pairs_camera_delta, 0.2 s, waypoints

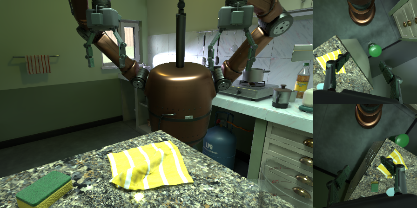R -183 -147 698, 1 96 28, 98 4 -19, 110. L 247 -125 639, 1 96 28, 98 4 -19, 106. Camera 1236, -1 -96 -28

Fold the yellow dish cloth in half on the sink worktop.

R: position x=+8 y=+38 z=-25 rotation rx=+0.1 ry=+9.6 rz=+2.8 grip=-40 | L: position x=-37 y=+29 z=+1 rotation rx=+0.1 ry=+9.1 rz=+2.7 grip=-40
